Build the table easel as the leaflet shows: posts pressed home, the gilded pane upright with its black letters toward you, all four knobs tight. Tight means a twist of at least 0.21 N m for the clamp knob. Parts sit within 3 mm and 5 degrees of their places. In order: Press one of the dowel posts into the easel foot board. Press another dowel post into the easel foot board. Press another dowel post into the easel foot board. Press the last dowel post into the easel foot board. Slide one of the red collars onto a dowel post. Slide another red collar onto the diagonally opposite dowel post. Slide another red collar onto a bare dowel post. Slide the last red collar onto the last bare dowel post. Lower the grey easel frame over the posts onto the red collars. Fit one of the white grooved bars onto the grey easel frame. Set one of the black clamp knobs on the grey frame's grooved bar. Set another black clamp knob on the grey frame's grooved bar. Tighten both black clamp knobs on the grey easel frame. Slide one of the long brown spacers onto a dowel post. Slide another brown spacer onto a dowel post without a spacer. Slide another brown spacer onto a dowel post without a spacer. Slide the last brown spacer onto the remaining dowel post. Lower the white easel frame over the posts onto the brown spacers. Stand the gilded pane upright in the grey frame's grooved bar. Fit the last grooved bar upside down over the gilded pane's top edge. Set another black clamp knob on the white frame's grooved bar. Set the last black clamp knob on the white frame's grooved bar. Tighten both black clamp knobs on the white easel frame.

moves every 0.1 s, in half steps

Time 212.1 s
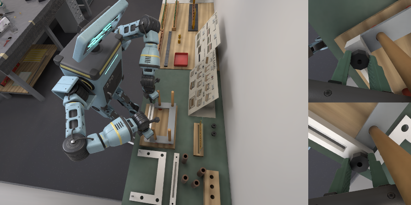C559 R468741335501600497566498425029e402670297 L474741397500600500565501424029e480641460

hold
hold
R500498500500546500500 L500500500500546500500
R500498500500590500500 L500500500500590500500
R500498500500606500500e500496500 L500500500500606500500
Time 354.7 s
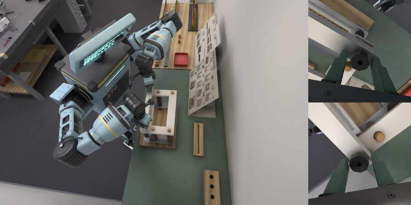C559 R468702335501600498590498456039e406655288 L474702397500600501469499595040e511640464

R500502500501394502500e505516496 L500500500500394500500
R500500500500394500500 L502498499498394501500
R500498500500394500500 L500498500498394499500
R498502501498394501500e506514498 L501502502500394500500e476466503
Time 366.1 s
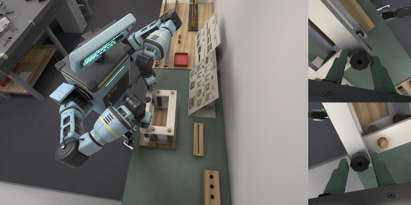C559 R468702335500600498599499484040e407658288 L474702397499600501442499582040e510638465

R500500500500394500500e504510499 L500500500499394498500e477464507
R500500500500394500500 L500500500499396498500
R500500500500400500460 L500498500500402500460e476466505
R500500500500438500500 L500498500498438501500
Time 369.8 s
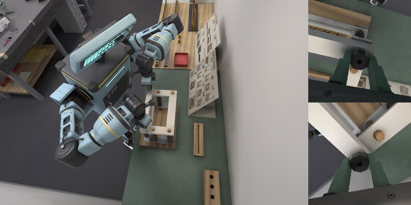C559 R468702335500600498582498443031e407657288 L475702397500600501513499599029e513645463

L500500500500528500500
L500500500500510500500
hold
hold
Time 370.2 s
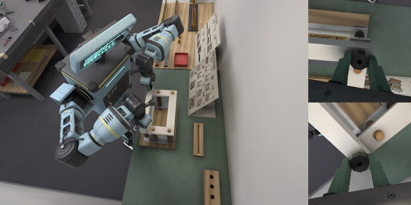C559 R468702335500600498582498443031e407657288 L475702397500600501525499597029e514646463

L500500500500526500500
L500500500500548500500e504508499
L499500498500536500500
hold
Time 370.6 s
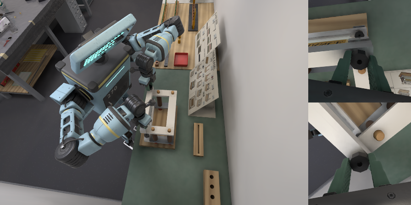C559 R468702335500600498582498443031e407657288 L475702397500600501545499589029e514648463

hold
R500500500500500500514 L499500498500502500514
R500500500500500500511 L500500500500502500513
L500500500
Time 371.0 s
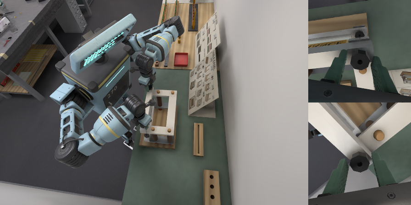C559 R468702335500600498582498443045e407657288 L475702397500600501547499589042e515648463

hold
R500498500 L500498500
R498486501500498500500 L500488500
R498472501 L501470502500498500500
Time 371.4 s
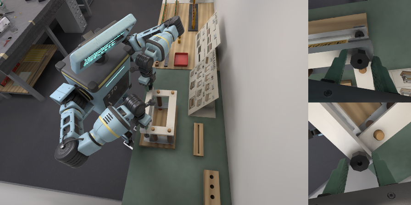C559 R468701335500600498582498443042e407657288 L475701397500600501547499588042e514647463

R499448498 L501446504
R498428494500500500540 L500428508500498500540
R496424472500500500540 L502426529500500500540
R493432450500500500540e471466502 L507434550500500500540e489476553
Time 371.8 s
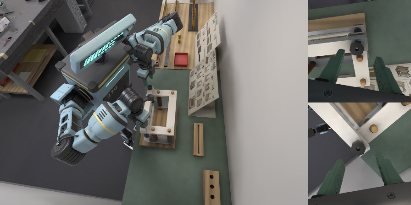C559 R468687332501600498582498443061e405651289 L475687400500600501546500589058e512642467

R494448443500500500540e465464502 L508448556500500500540e489482560
R493460450500500500535e467468501 L505460553500500500537
R495478462e480478502 L505476538
R497488476e488486502 L504486522
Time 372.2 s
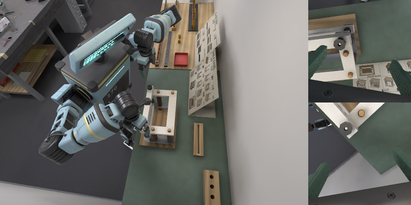C559 R466678322500600498582499443110e399645290 L476678411500600500546500589110e511640478

R499490490e493490504 L502492508
hold
R500502500
L500498500
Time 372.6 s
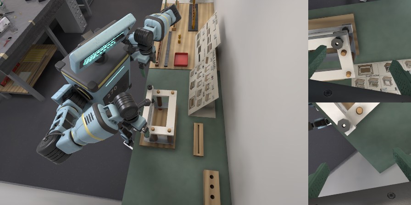C559 R466677320500600498582499443110e398644290 L477677412500600500546500589110e510640479

hold
hold
hold
hold
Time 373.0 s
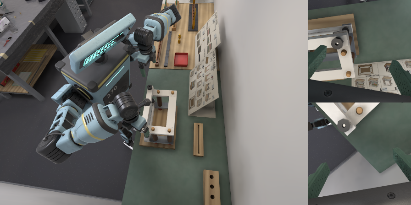C559 R466677320500600498582499443110e398644290 L477677412500600500546500589110e510640479

hold
hold
hold
hold
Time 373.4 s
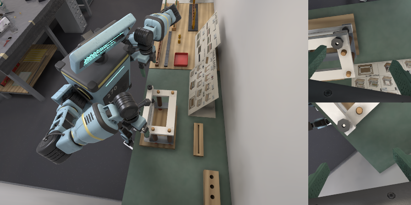C559 R466677320500600498582499443110e398644290 L477677412500600500546500589110e510640479

done
